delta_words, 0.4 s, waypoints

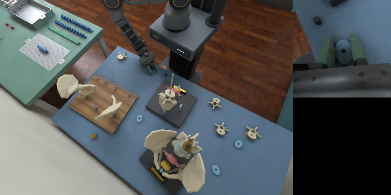R -21 844 582, 48 50 -73, -83 -1 -55, 31. Base. Camera 868, -7 91 41, 100 7 0

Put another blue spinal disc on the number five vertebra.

R left 10 up 52 near 13 close 31
